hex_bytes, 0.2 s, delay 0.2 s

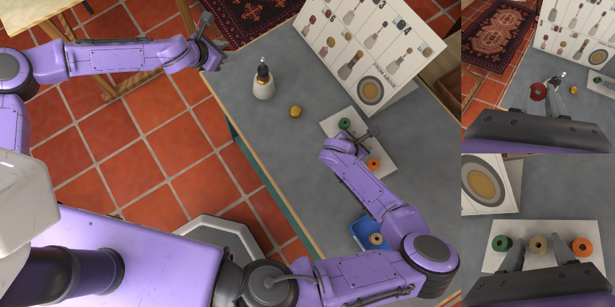R 272 1041 336, 48 78 40, 64 0 -77, 55. L -97 843 547, 52 72 46, 66 0 -75, 31. Base. Camera 1070, -10 95 29, 99 11 0

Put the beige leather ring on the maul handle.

7FE7F98037EE7FC815D80800800800800800800C59800800800
